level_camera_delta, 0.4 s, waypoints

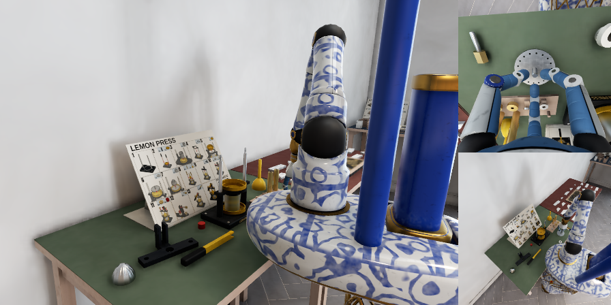R 260 449 1084, 0 100 1, -95 0 -32, 23, tips 0 -19 147, 17 10 147, -17 10 146. Base. Camera 493, 1 24 97, 100 -2 0

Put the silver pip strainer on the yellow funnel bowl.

R500518499500500500485t500508500i492496500m506497500 B500500500
